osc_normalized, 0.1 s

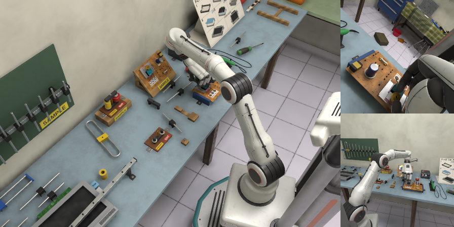R 431 -422 60, -1 0 -100, -99 13 1, 8, tips 21 45 155, 25 86 155, 9 64 89, -15 61 79, -31 60 72. Base. Camera 248 737 1257, 18 -60 -78, -96 -29 1

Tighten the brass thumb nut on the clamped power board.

[0.000, 0.000, 0.000, 0.000, 0.000, 0.000, 0.76, 0.009, -0.036, -0.006, 0.000, 0.037, 0.000, 0.000, -0.009, 0.036, 0.002, -0.015, 0.034, 0.002, -0.018, 0.019, 0.000, 0.000, 0.000]
